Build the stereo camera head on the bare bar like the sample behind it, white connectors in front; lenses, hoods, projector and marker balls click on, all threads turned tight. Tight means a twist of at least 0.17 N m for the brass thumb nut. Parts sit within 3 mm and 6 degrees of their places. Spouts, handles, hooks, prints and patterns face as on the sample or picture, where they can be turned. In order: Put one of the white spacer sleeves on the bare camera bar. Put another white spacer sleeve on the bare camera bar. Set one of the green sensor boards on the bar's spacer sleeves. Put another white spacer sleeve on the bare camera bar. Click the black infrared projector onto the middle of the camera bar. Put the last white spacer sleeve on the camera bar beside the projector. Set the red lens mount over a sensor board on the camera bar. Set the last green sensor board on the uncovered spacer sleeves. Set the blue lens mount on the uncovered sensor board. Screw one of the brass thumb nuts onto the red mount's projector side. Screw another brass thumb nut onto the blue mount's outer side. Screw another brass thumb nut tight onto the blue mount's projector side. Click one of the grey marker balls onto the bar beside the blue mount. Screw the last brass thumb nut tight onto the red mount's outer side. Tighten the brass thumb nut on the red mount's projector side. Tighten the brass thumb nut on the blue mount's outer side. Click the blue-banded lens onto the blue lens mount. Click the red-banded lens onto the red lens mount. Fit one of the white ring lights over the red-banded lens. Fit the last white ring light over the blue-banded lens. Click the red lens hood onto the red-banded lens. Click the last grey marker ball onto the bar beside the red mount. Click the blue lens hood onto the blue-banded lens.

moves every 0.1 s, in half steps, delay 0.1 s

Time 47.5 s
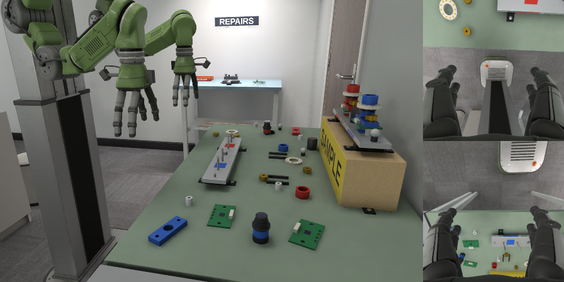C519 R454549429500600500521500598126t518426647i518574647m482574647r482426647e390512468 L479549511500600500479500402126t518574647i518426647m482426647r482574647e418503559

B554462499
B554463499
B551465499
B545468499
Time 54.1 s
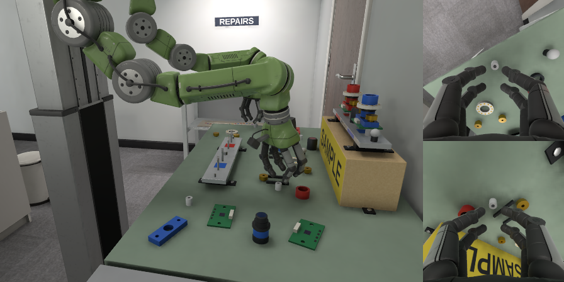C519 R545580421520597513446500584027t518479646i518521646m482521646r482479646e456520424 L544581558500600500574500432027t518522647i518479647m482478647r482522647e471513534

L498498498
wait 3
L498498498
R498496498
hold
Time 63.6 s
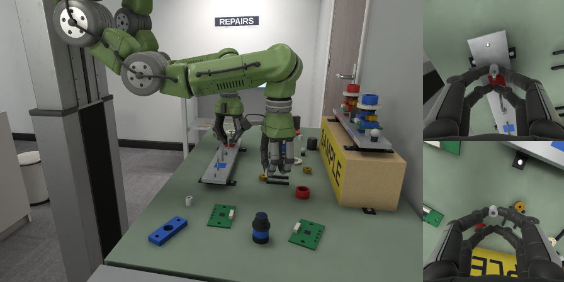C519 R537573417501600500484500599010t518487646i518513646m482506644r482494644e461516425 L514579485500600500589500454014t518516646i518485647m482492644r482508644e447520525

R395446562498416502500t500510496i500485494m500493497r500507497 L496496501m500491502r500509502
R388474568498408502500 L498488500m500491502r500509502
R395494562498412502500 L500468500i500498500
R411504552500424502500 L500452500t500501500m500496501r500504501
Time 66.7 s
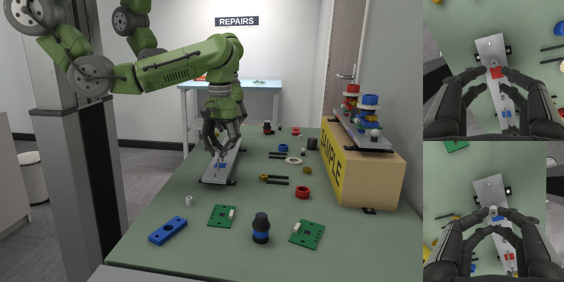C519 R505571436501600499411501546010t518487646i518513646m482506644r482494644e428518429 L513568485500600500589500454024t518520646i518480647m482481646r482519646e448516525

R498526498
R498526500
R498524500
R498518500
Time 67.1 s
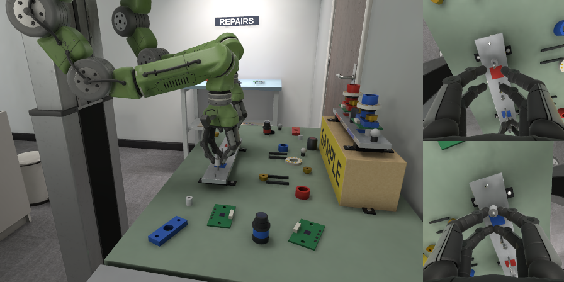C519 R505576436501600499411501546010t518487646i518513646m482506644r482494644e428520429 L513568485500600500589500454024t518520646i518480647m482481646r482519646e448516525

R498514500t500507497i500489496m500495498r500505498
R498506500500502498500t500502499i500496499m500498499r500502499
Rt500499500i500501500m500501500r500499500
R498498500500500500500t500499500i500501500m500501500r500499500
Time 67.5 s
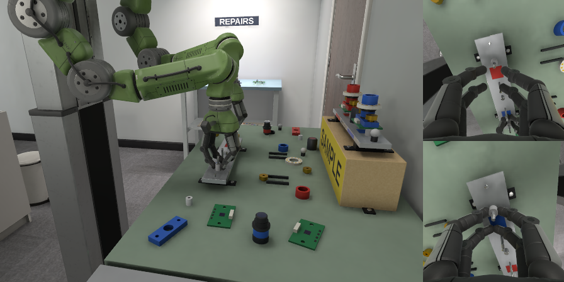C519 R505579436501600499411502546011t518486646i518513647m482507644r482494644e428521429 L513568485500600500589500454024t518520646i518480647m482481646r482519646e448516525

Rt500498500i500502500m500502500r500498500
Rt500498500i500502500m500502500r500498500
R498496500t500495500i500505500m500507501r500493501
R498478500t500496500m500509502r500491502
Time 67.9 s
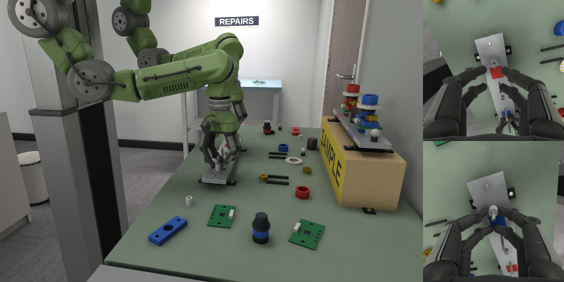C519 R505579436501600499411501546016t518484646i518516647m482509644r482491644e428520429 L513568485500600500589500454024t518520646i518480647m482481646r482519646e448516525

R496460501m500508502r500491502
R498458500m500506502
R498466500r500496501
R498482500
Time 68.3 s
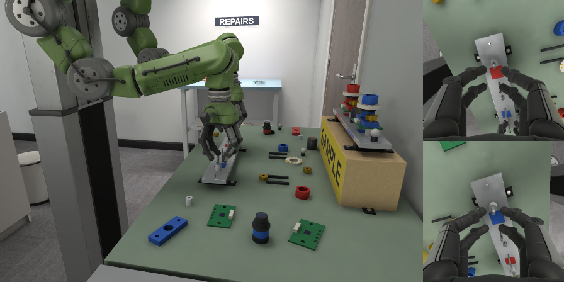C519 R505571436501600499411502546023t518480646i518520647m482518646r482482646e428518429 L513568485500600500589500454024t518520646i518480647m482481646r482519646e448516525

Rm500501500
Rm500501500
R498498500
Rt500499500m500501500
Rt500492503i500508502m500508502r500492503
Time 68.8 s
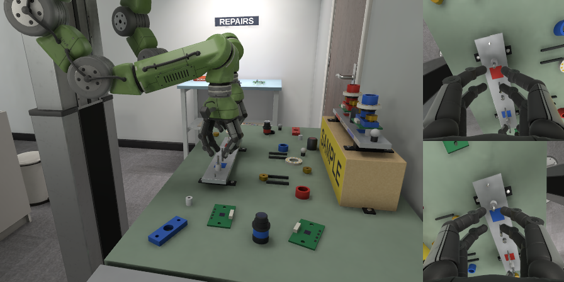C519 R505570436501600499411501546024t518480646i518520647m482520647r482480646e428518429 L513568485500600500589500454024t518520646i518480647m482481646r482519646e448516525

Rt500475506i500525505m500525505r500474505
Rt500458502i500542502m500542502r500458502
Rt500458497i500544497m500544497r500456497
Ri500531495m500531495r500469495
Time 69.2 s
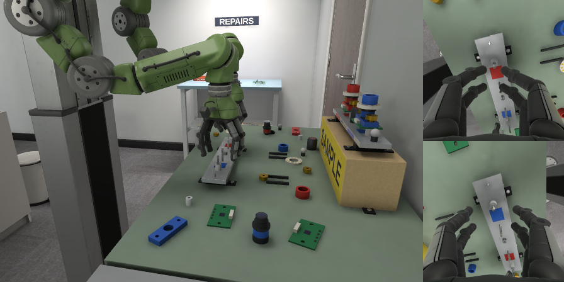C519 R505570436501600499411501546089t518446651i518551651m482551651r482449651e428518429 L513568485500600500589500454024t518520646i518480647m482481646r482519646e448516525

Rt500485496
hold
hold
Rt500501500
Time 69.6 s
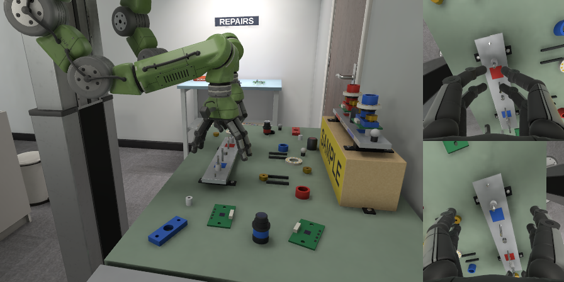C519 R505570436501600499411501546126t518425646i518574647m482574647r482426647e428518429 L513568485500600500589500454024t518520646i518480647m482481646r482519646e448516525

Rt500507500i500497500m500497500r500503500
R498500498t500512500i500492500m500492500r500508500
R499500494500498500500t500512500i500489500m500488500r500512500
R499498484500496500500t500510500i500490500m500489500r500511500
R497498476500496500500t500507500i500490499m500489499r500511499
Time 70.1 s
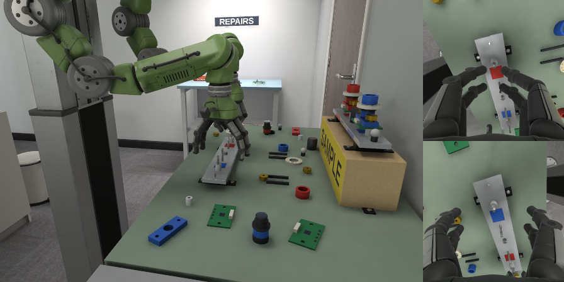C519 R505570436501600499411501546113t518436647i518566647m482565647r482434647e428518429 L513568485500600500589500454024t518520646i518480647m482481646r482519646e448516525

R497500466500494500500i500490500m500489500r500511500
R498498462500492500500t500504500i500490500m500489500r500511500
R497498460500494500500t500505500i500489500m500488498r500512499
R497498458500494500500t500507500i500489498m500488495r500511495
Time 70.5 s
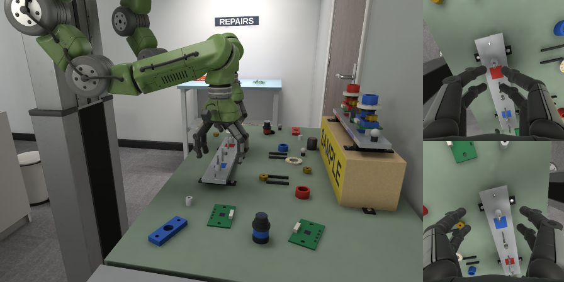C519 R505570429501600500409501542093t518444647i518553647m482551647r482448647e428518429 L513568485500600500589500454024t518520646i518480647m482481646r482519646e448516525

R497500458500492500500t500508500i500489493m500488489r500512489
R497500458498492500500t500509499i500489489m500494493r500506493
R497500460498492500500t500509495i500495493m500497494r500504494
R497502460500494500500t500509492i500498495
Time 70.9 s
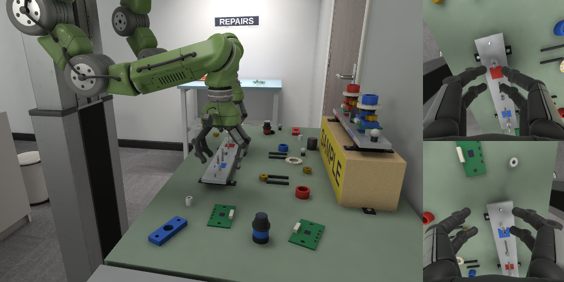C519 R505570419501600500407501536065t518455646i518536638m482536637r482463638e429517429 L513568485500600500589500454024t518520646i518480647m482481646r482519646e448516525

R499508459500494500500t500505494
R499514459498492500500t500504493
R497518460498492500500t500502500i500496499m500496499r500504499
R497520458500494498500t500499501i500500499m500499500r500500499
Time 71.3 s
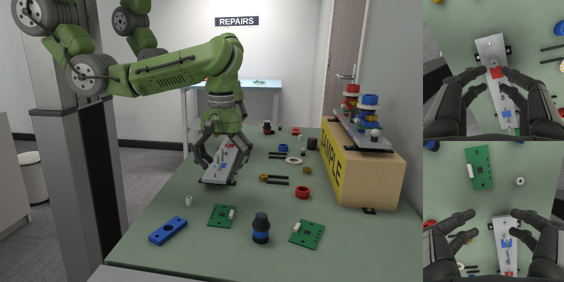C519 R505572411500600500405500532057t518463638i518536636m482536635r482465636e430517428 L513568485501600500589500454024t518520646i518480647m482481646r482519646e448516525

R497522458500494498500t500501500i500499500m500499500r500501500
R497520460500492500500t500501496i500502500m500502500r500498500
R497518460498492500500t500501497
R497520460498492500500i500501500
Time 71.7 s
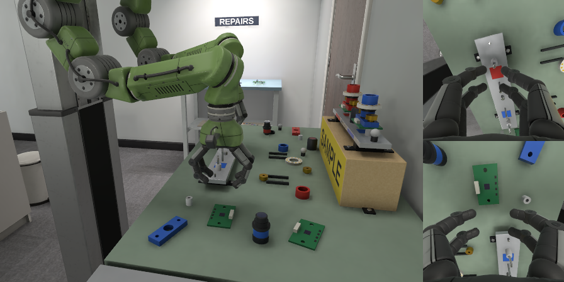C519 R504577401500600501403500526055t518465636i518535635m482535635r482465635e432518427 L513568485501600500589500454024t518520646i518480647m482481646r482519646e448516525

R497520460500492500500
R497520460500494500500
R496520464498494500500
R498516472498496498500
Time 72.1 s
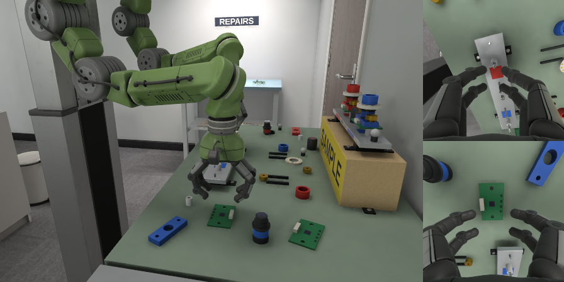C519 R504582392500600501402500521055t518464636i518535635m482536635r482465635e435519424 L513568485501600500589500454024t518520646i518480647m482481646r482519646e448516525

R498512482
R498506490500498500500
R500502498 L498500502
Re500482502
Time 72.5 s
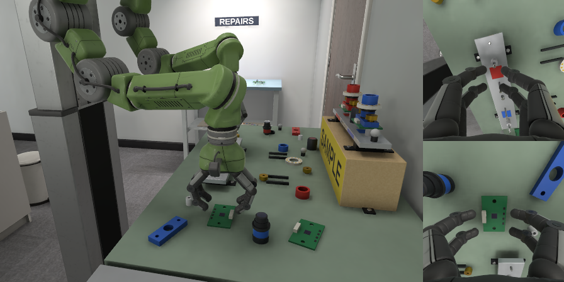C519 R504584388500600501402500519055t518464636i518535635m482536635r482465635e436519424 L513568485501600500589500454024t518520646i518480647m482481646r482519646e448516525

Re498482502
hold
hold
hold
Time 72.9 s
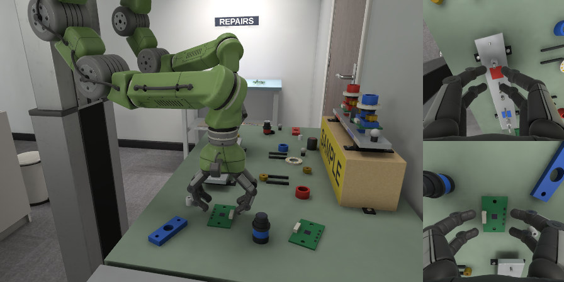C519 R504584388500600500402500519055t518464636i518535635m482536635r482465635e436518424 L513568485501600500589500454024t518520646i518480647m482481646r482519646e448516525

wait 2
R496504501500502500500
R497510503500504500500
R497518503500506498500
R497522503500506498500
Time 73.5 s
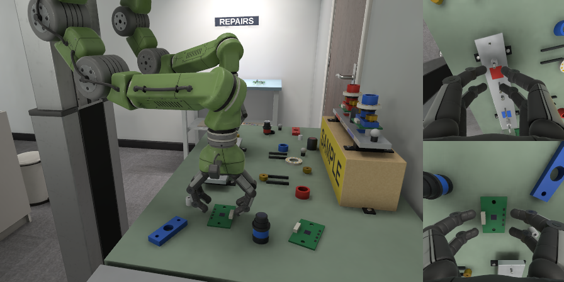C519 R504586389500600500402500520055t518464636i518535635m482536635r482465635e436518424 L513568485501600500589500454024t518520646i518480647m482481646r482519646e448516525

R496520501
R498514500t500502497i500497496m500497496r500503496
R498512500t500505495i500495495m500495495r500505495
R498510500t500505496i500495497m500495497r500505497
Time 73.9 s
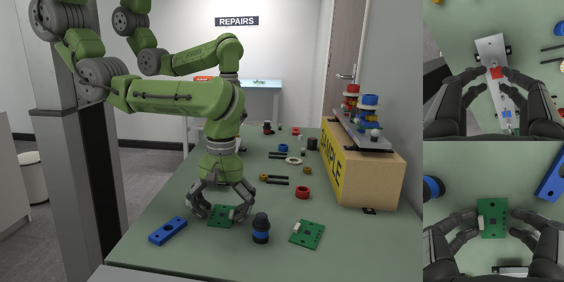C519 R504590389500600500403500523052t518466634i518533633m482534633r482467633e435519424 L513568485501600500589500454024t518520646i518480647m482481646r482519646e448516525

R498506500i500496499m500495499r500504499
Ri500495500m500495500r500505500
Rt500502500i500499500m500500499r500500499
Rt500499502i500497499m500497499r500504499
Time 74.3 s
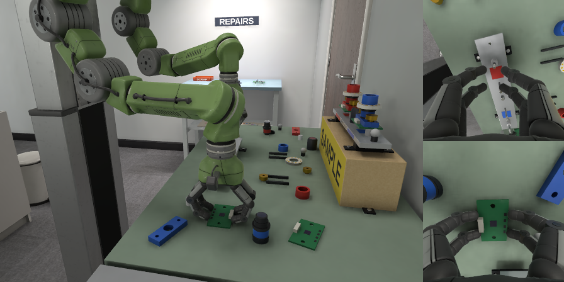C519 R504591389501600500403500523044t518469631i518529631m482530631r482470631e435519424 L513568485501600500589500454024t518520646i518480647m482481646r482519646e448516525

Rt500501502i500495498m500494498r500507498
Rt500501501
Rm500495499r500505498
Rt500502500
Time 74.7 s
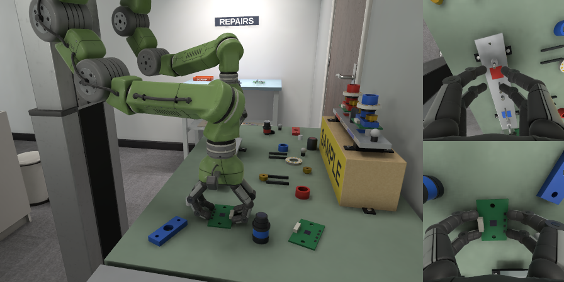C519 R504591389501600500403501523043t518469632i518528630m482529630r482471630e435519424 L513568485501600500589500454024t518520646i518480647m482481646r482519646e448516525

R497502503 L498498500i500501500
R497494503 L498496500i500501500
R497480503 L498492500i500501500
R498450500t500502499 L498486500i500499500
R500424500i500497499r500505499 L498482500i500499500
R498410500 L498486502
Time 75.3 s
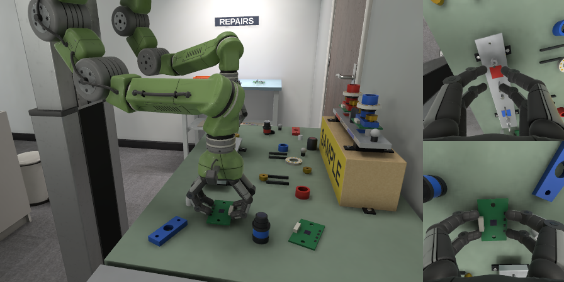C519 R504586389501600500403501523039t518470632i518525629m482529631r482471630e435518424 L513567485501600500589500454023t518520646i518481647m482481646r482519646e448516525

R498416500 L498492502
R498446500 L498496500
L498498500
hold
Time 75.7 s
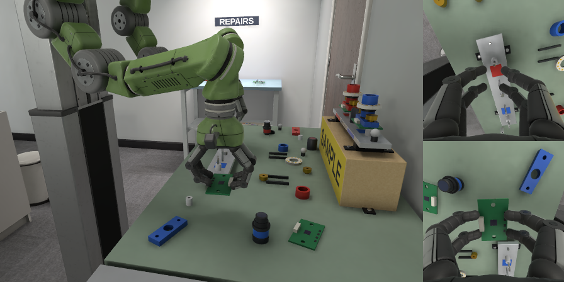C519 R503570389501600500403501523038t518471632i518524629m482529631r482471630e435514424 L513565485501600500589500454024t518520646i518480647m482481646r482519646e448515524

hold
B501499500
R498498502 B505492500
B513480499
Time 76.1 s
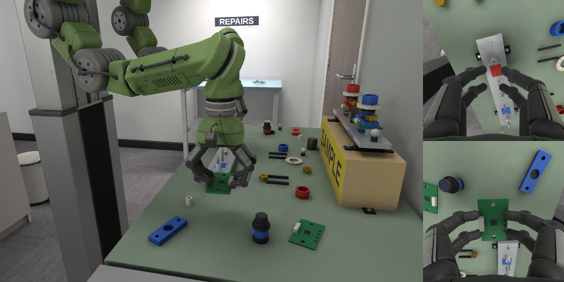C519 R504570388500600500403500523038t518471632i518524629m482529631r482471630e436514423 L513565485501600500589500454024t518520646i518480647m482481646r482519646e449515523

B522467498
B527459498
B528457498
B525462499
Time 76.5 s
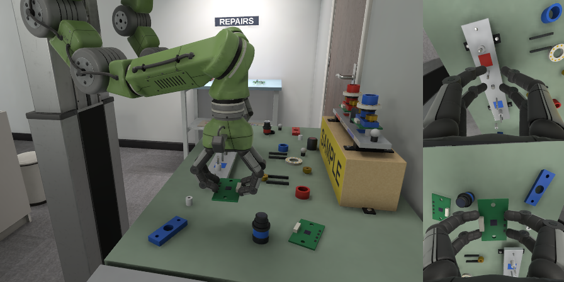C519 R509570373501600500403501523038t518471632i518524629m482529631r482471630e442514405 L519565468501600500588499453024t518520646i518480647m482480646r482519646e456515505

B518473499
B508488499
hold
hold
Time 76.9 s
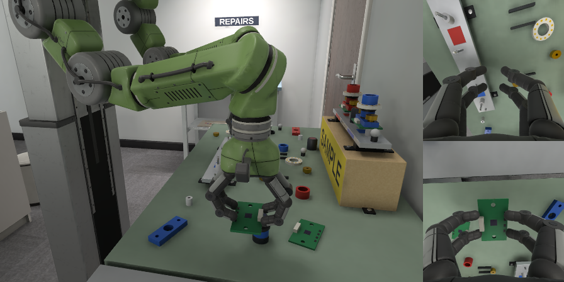C519 R514572359500600501403500524038t518471632i518524629m482529631r482471630e445514397 L525565454500600501588500453024t518520646i518480647m482480646r482519646e459515497

hold
hold
hold
L504500489500500500500
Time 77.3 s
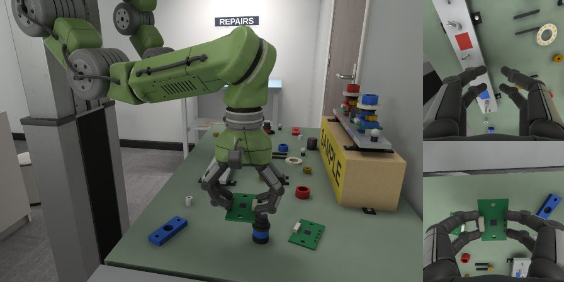C519 R513570363501600500403501524038t518471632i518524629m482529631r482471630e445514397 L523565459501600500588499453024t518520646i518480647m482480646r482519646e459515498

hold
Rr500504500
hold
Lt500501500i500498500m500498500r500502500
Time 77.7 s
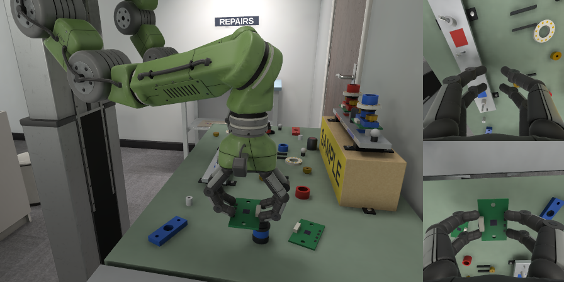C519 R513571361500600500403500524038t518471632i518524629m482529631r482471631e445514397 L524565457501600500588499453024t518520646i518480647m482480646r482519646e459515497

Rr500504499 L503500505
L512500509500502500500i500499500
L531500530500508500500
L551498554500514500500
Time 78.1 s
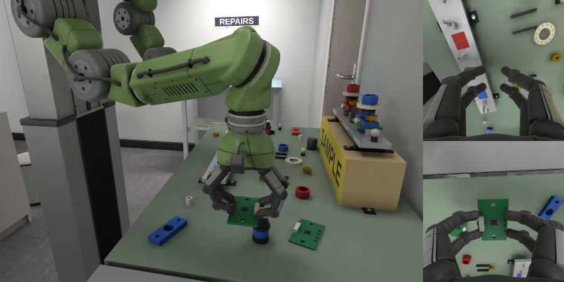C519 R513570361500600500403500524038t518471632i518524629m482529631r482471631e445514397 L526565459501600500588499452026t518521646i518479647m482479646r482521646e460515497

L568498575500520500500
L580500589500524500500
L588502597502524498500
L590504597502524498500
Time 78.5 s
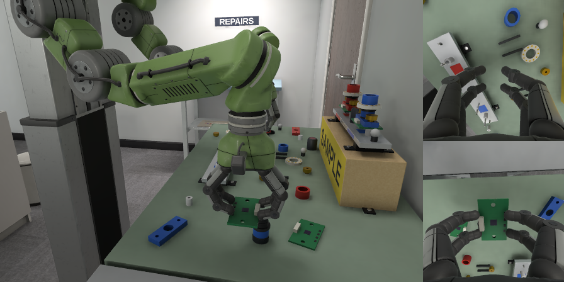C519 R513570361501600500403500524038t518471632i518524629m482529631r482471631e445514397 L539565472500600499581500441026t518521646i518479647m482479646r482521646e466514496

L591516594502526500500
L589528595502526500500
L589536595502524498500
L589540595502524498500
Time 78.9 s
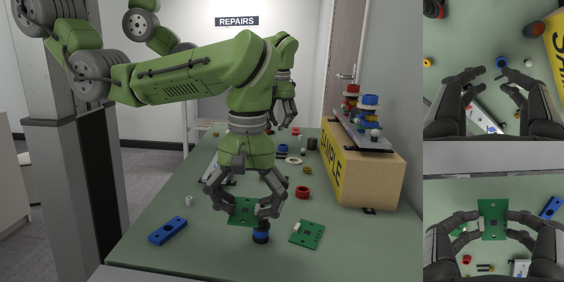C519 R513570361501600500403500524038t518471632i518524629m482529631r482471631e445514397 L561570495499600499567500426026t518521646i518479647m482479646r482521646e486511499

L581540586502522498500
L570538572502520498500
L546530549501514496500
L524518525
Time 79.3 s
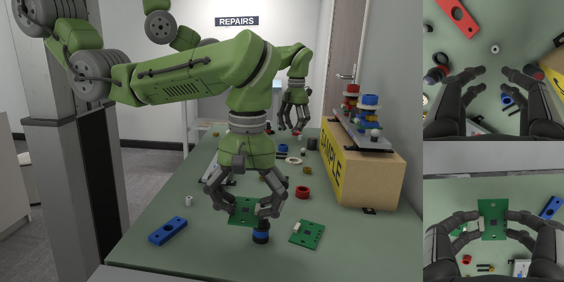C519 R513570362500600500403500524038t518471632i518524629m482529631r482471631e445514397 L577578512499600499555500416026t518521646i518479647m482479646r482521646e502508504

L508508508502502498500
L500500502
hold
hold
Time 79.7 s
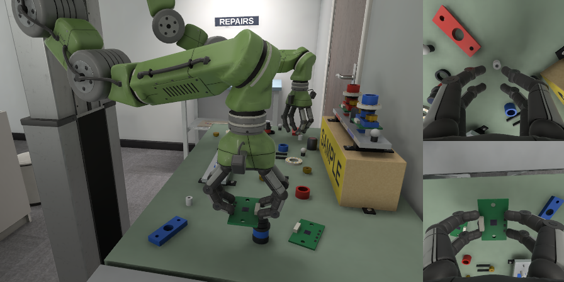C519 R513570361500600500403500524038t518471632i518524629m482529631r482471631e445514397 L579580515500600500553500415026t518521646i518479647m482479646r482521646e503507505

hold
hold
hold
L500500498
hold
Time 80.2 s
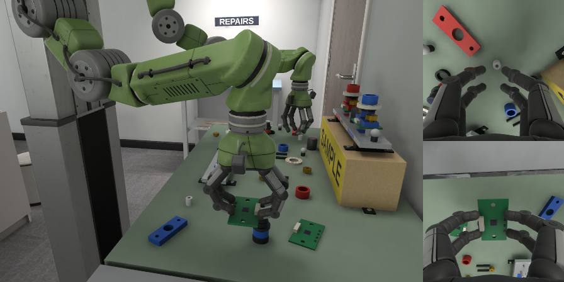C519 R513570362500600500403500524038t518471632i518524629m482529631r482471631e445514397 L579580514500600500553500415026t518521646i518479647m482479646r482521646e503507505

hold
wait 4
L500502498
L501510496
L503520495
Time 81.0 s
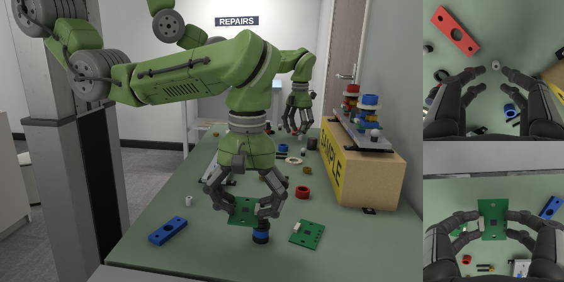C519 R513570361500600500403500524038t518471632i518524629m482529631r482471631e445514397 L580581514500600500553500415026t518521646i518479647m482479646r482521646e504507505

L503526495t500498500i500503500m500502500r500498500
L499524496t500496500i500505500m500508500r500492500
L498514498i500505500m500504500r500496500
L498506500t500496500i500505500m500505500r500496500
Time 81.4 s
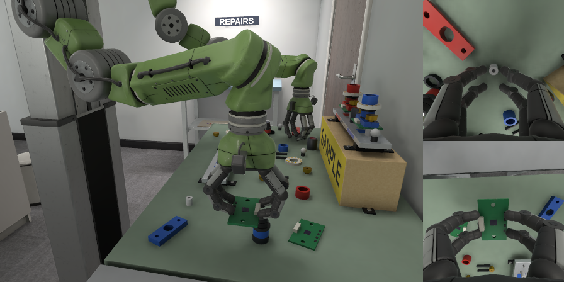C519 R513570361500600500403500524038t518471632i518524629m482529631r482471631e445514397 L580586513500600500553500415020t518518646i518482647m482483646r482517646e505508504

L498500500t500496500i500505500m500505500r500495500
Lt500496500i500504500m500504500
Lt500499500i500504499m500503499r500497499
Lt500494497i500511495m500508496r500492496
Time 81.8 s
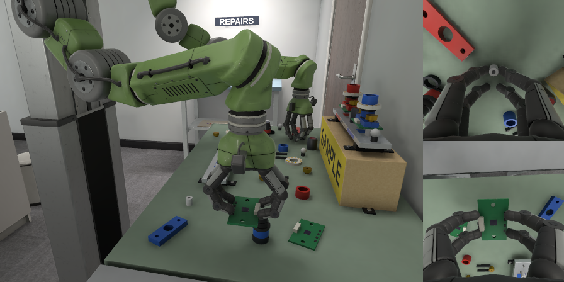C519 R513570362500600500403500524038t518471632i518524629m482529631r482471631e445514397 L580587513500600500553500415013t518515647i518485647m482487646r482513646e505508504

Lt500490495i500517492m500514493r500487493
Lt500489495m500513494r500487494
Lt500488495i500517493m500510496
Lr500490496
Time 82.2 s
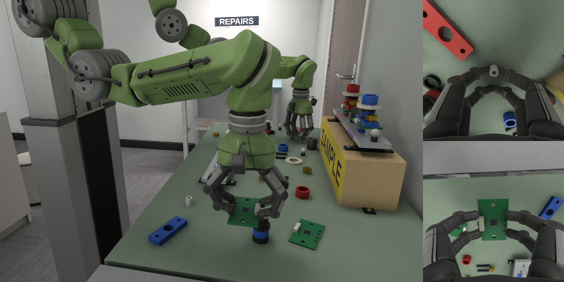C519 R513570361500600500403500524038t518471632i518524629m482529631r482471631e445514397 L580587513500600500553500415010t518514646i518488646m482494643r482506643e505508504

L498488500t500488495m500510496
L496474499i500518492
L492444494500502500500m500511495r500490495
L484418485500504500500
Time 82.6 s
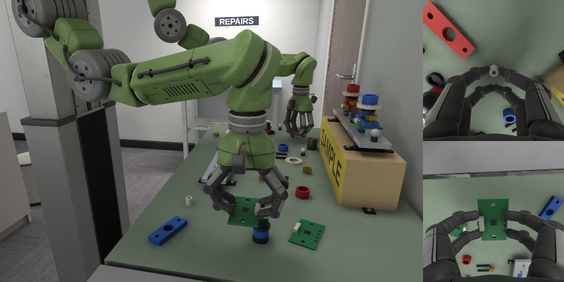C519 R513570362500600500403500524038t518471632i518524629m482529631r482471631e445514397 L580581513500600500553500415010t518514646i518488646m482495643r482506643e503508504

L468408468500506500500
L448416452500508500500
L429444440500510500500
L414474436500512502500
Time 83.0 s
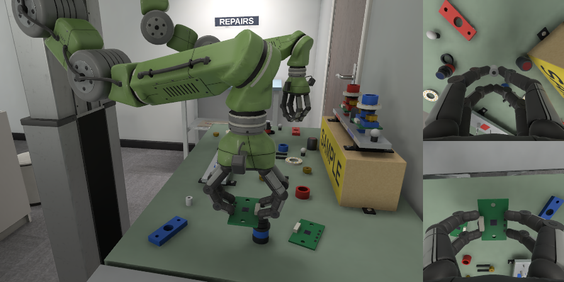C519 R513570361500600500403500524038t518471632i518524629m482529631r482471631e445514397 L570564504502600500548499412010t518514646i518488646m482495643r482506643e492507500

L401492432498512502500
L394498432498512502500
L384500434498512502500
L374500434498512502500
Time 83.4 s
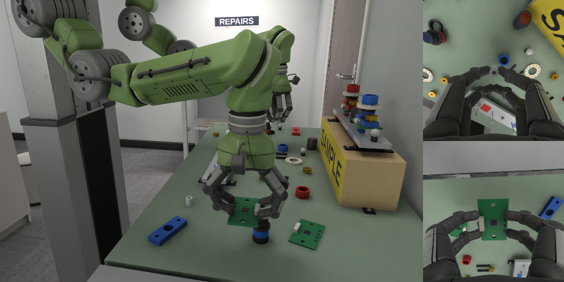C519 R513570361500600500403500524038t518471632i518524629m482529631r482471631e445514397 L552563491501600500541499409010t518514646i518488646m482495643r482506643e477510497

L365500436500512500500
L359502438500512500500
L362504443498510502500
L378508452498508502500
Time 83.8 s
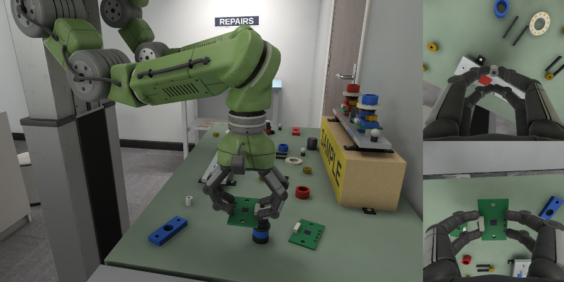C519 R513570361500600500403500524038t518471632i518524629m482529631r482471631e445514397 L520563476502600500532499405010t518514646i518488646m482495643r482506643e447511502

Re500498500 L417514470498506502500e451512536
L454518486498504502500
L480514494
hold
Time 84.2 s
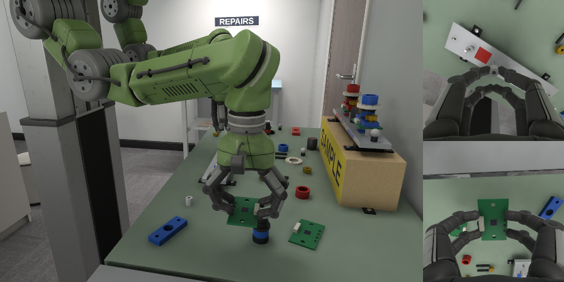C519 R513570361501600500403500524038t518471632i518524629m482529631r482471631e445514397 L508566472502600500530499404010t518514646i518488646m482495643r482506643e439512508

hold
hold
hold
hold
hold
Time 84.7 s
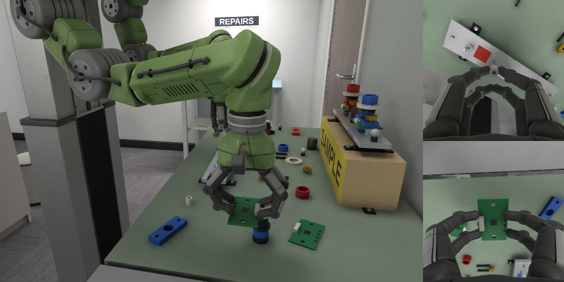C519 R513570361500600500403500524038t518471632i518524629m482529631r482471631e445514397 L508566472501600499530499404010t518514646i518488646m482495643r482506643e439512508

L500502502498500502500
L502506502
L500510502
L498512500
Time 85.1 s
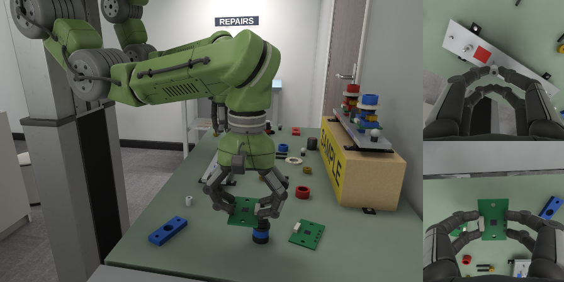C519 R513570361500600500403500524038t518471632i518524629m482529631r482471631e445514397 L508567472500600499530499404010t518514646i518488646m482495643r482506643e440513507

L498512500
L498510500
hold
hold
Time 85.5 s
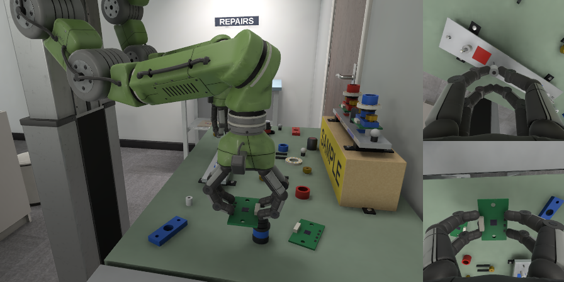C519 R513570361500600500403500524038t518471632i518524629m482529631r482471631e445514397 L508570472500600499530499404010t518514646i518488646m482495643r482506643e440514507

L498500500
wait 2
L498506500
L498514500
L498522500
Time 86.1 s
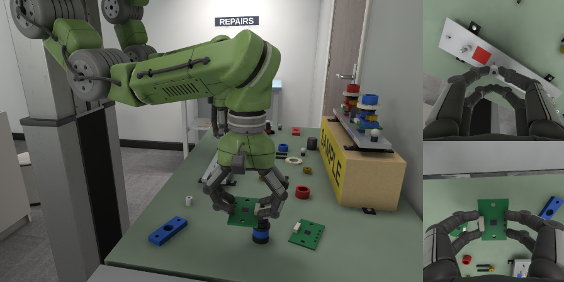C519 R513570361500600500403500524038t518471632i518524629m482529631r482471631e445514397 L508571472500600499530499404010t518514646i518488646m482495643r482506643e440514507

L500526502
L500526500
L498524500
L498518500
